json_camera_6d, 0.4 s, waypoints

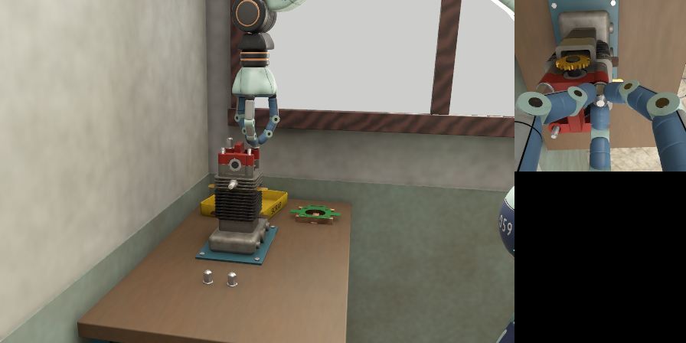R -5 -71 999, 0 97 25, 72 17 -67, 8, tips 0 -12 146, 11 6 146, -10 6 146. Base. Camera 411, 1 -97 -25
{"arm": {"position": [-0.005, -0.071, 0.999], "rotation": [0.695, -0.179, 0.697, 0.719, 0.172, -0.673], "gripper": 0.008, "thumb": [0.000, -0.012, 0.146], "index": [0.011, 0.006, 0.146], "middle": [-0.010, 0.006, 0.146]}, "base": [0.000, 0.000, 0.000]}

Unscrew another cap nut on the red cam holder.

{"arm": {"position": [-0.005, -0.071, 0.998], "rotation": [0.560, -0.207, 0.803, 0.829, 0.139, -0.542], "gripper": 0.000, "thumb": [0.000, 0.000, 0.140], "index": [-0.006, -0.003, 0.136], "middle": [0.005, -0.002, 0.137]}, "base": [0.000, 0.000, 0.000]}
